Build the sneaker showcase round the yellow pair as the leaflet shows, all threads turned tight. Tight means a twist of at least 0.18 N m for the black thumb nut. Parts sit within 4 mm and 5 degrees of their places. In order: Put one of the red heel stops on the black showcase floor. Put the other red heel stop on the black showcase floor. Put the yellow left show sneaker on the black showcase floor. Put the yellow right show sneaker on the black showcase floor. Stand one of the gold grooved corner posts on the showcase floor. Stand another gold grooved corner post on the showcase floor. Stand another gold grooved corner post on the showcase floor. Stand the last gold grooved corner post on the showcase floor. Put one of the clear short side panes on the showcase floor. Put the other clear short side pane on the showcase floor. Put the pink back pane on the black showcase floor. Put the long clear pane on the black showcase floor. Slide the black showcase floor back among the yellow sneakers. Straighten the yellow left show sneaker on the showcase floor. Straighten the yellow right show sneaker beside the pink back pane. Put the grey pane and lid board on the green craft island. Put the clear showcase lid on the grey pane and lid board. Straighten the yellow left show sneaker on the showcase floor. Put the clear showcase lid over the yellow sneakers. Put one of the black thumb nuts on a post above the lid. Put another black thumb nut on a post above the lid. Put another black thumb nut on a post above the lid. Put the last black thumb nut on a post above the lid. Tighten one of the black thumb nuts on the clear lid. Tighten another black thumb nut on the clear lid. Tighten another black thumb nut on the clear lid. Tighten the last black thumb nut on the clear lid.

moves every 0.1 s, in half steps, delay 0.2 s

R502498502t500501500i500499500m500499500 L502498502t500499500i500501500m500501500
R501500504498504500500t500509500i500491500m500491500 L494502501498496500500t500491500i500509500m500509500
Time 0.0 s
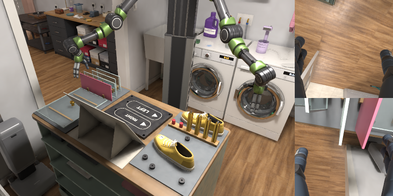C533 R380688627500600500465500407126t500425646i512574647m488574647e443603654 L658688524500600500535500594126t500575645i512426647m488426647e627603585

R498504508496512501500t500512500i500488500m500488500 L482510498496488501500t500488500i500512500m500512500
R495510517493530505500t500511499i500489499m500489499 L454526497491472502500t500489500i500511500m500511500
R491516527491548506500t500510499i500490499m500490499 L426540491485456501500t500489500i500511500m500511500
R485520536488568508500t500511500i500489500m500489500 L394546487485436501500t500489500i500511500m500511500
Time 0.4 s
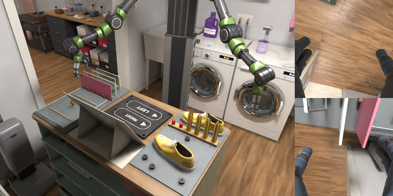C533 R380688628500600499460499408111t500435646i512563647m488563647e443603654 L656689524500600499531501595112t500565646i512436647m488436647e626603585

R482524541486582509500t500512500i500488500m500488500 L371542484487418502500t500489500i500511500m500511500
R481522543486590507500t500512500i500488500m500488500 L354532485491406502500t500489500i500511500m500511500
R483518544489594506500t500512500i500488500m500488500 L349520488492402500500t500489500i500511500m500511500
R487512542491592504500t500512500i500488500m500488500 L350498497492404500500t500489500i500511500m500511500
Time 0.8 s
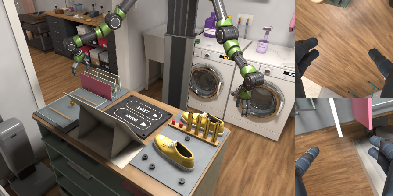C533 R377692633492599493426490433084t500449645i512550647m488550647e441604659 L637697520502600491491510599086t500552646i512449647m488449647e621605586

R494506542491590504500t500512500i500489500m500489500 L355476512490410498500t500489500i500511500m500511500
R500500541491590504500t500509499 L362450528491418496500t500489500i500511500m500511500
R506492542489592506500t500504500 L369426545493428495500t500494499i500505499m500505499
R516480544489594506500t500510498i500492499m500492499 L373410554495434495500i500502500m500502500
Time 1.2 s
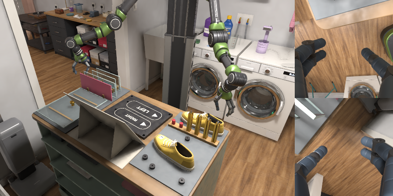C533 R374695640485599494403484484056t500463645i512536647m488536647e441607667 L611697520510599489439515577059t500538646i512463647m488463647e611613594

R529462547487594505500t500500501i500499500m500499500 L376404559499436494500t500494499i500504499m500504499
R551444541487594502500 L375408557499434494500t500485497i500512498m500512498
R576424527484592497500t500496501 L371422552497426493500t500498500i500502500m500502500
R604418502485580491500 L371436546495424493500t500504501
